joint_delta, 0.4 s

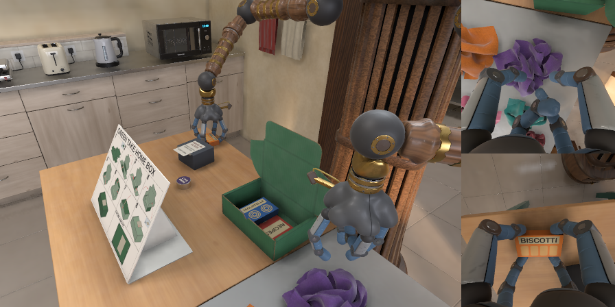R joints 99 88 -130 113 70 -54 -11, 366 -603 822, 0 0 -100, 85 53 0, 76, tips 0 -47 178, 48 -1 178, -1 49 178, -49 2 178. L joints 57 68 -90 106 69 -97 95, 646 284 981, -1 1 -100, -69 -73 0, 0, tips 0 45 179, 45 0 179, 0 25 114, -5 0 175. Torso joints 423. Base. Camera 1117 470 1487, -55 -67 -50, -77 64 -1

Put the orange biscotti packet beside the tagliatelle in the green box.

R503508506508506496500484t500512496i484503496m501485496r517496495 L501500500501500500500501t500501501i501500500m501500500r500500500 B500500500
